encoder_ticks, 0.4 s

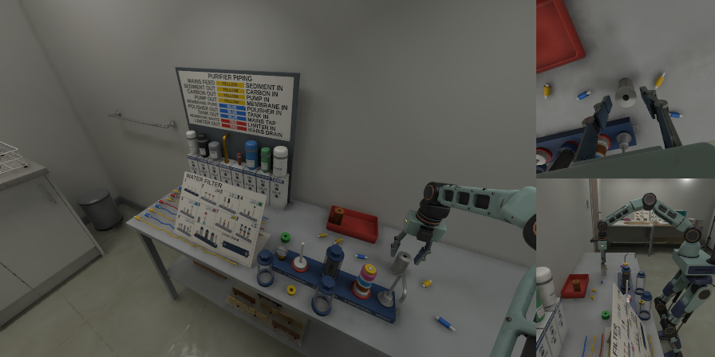R joints 26 56 33 74 -32 60 11, 634 -76 106, 0 0 -100, 0 -100 0, 64. Torso joints 384. Base. Camera 0 175 741, 75 37 -55, 44 -90 0
2343,2683,2423,2884,1689,2728,2174,64,384,0,0,2048

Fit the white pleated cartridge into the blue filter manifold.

2337,2704,2410,2890,1681,2698,2179,64,384,0,0,2048
